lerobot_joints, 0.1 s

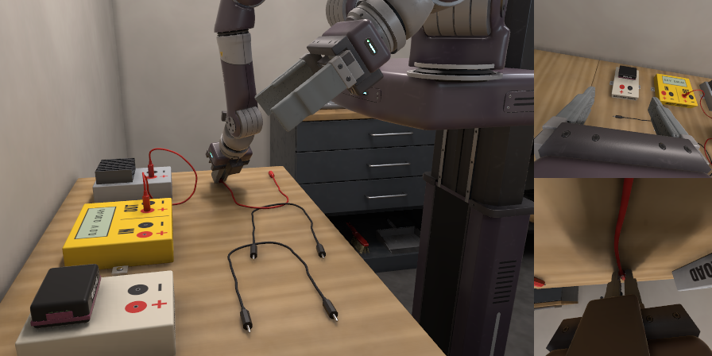R joints -6 41 65 80 -107 45 7, 356 -310 870, 19 -65 -73, 95 31 -2, 11. L joints 46 -11 45 138 128 48 7, 350 300 1137, 80 -1 -60, -3 -100 -1, 94. Torso joints 841. Base. Camera 467 794 1215, -20 -93 -30, -98 21 0
{"right_j1.pos": -5.6, "right_j2.pos": 41.2, "right_j3.pos": 64.6, "right_j4.pos": 80.5, "right_j5.pos": -107.3, "right_j6.pos": 44.5, "right_j7.pos": 6.9, "right_grip.pos": 11, "left_j1.pos": 46.1, "left_j2.pos": -11.3, "left_j3.pos": 44.6, "left_j4.pos": 138.5, "left_j5.pos": 127.8, "left_j6.pos": 48.0, "left_j7.pos": 7.0, "left_grip.pos": 100, "t1.pos": 841.0, "forward.pos": 0.0, "left.pos": 0.0, "turn_left.pos": 0.0}

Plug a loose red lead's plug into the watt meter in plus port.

{"right_j1.pos": -5.4, "right_j2.pos": 35.9, "right_j3.pos": 64.1, "right_j4.pos": 85.1, "right_j5.pos": -106.0, "right_j6.pos": 43.7, "right_j7.pos": 5.5, "right_grip.pos": 0, "left_j1.pos": 46.2, "left_j2.pos": -11.3, "left_j3.pos": 44.6, "left_j4.pos": 138.5, "left_j5.pos": 127.8, "left_j6.pos": 48.1, "left_j7.pos": 7.0, "left_grip.pos": 100, "t1.pos": 841.2, "forward.pos": -0.1, "left.pos": 0.1, "turn_left.pos": 0.0}
